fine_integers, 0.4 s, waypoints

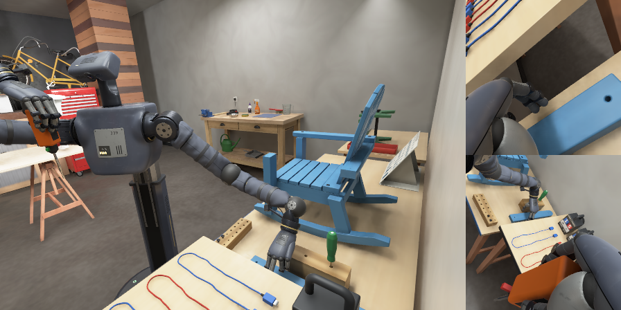R 347 -34 583, 0 0 -100, -1 100 0, 37, tips 20 20 124, 20 71 125, 3 73 126, -13 62 121, -28 67 109. L 321 622 43, 0 0 -100, -81 59 0, 73, tips 15 -3 124, 24 -91 126, 7 -90 126, -10 -41 66, -22 -39 59. Base. Camera 959 557 664, -95 -9 -30, -7 99 -7
34726,-3362,58315,-166,31386,-19,3721,2036,1970,12445,1975,7100,12545,317,7282,12587,-1269,6215,12055,-2750,6689,10925,32132,62193,4297,14203,-27969,18,7274,1518,-307,12383,2408,-9142,12570,660,-9019,12575,-951,-4075,6555,-2154,-3894,5897,0,0,0

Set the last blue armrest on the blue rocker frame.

34664,-3402,58429,-165,31384,-16,2251,1948,4967,11546,1978,5599,12148,407,6016,12124,-1236,6063,12009,-2743,6676,10922,32186,62237,2314,14232,-27998,-24,7132,1518,-407,12483,2404,-8976,12567,661,-8997,12574,-951,-3975,6654,-2192,-3897,5947,-2,0,1
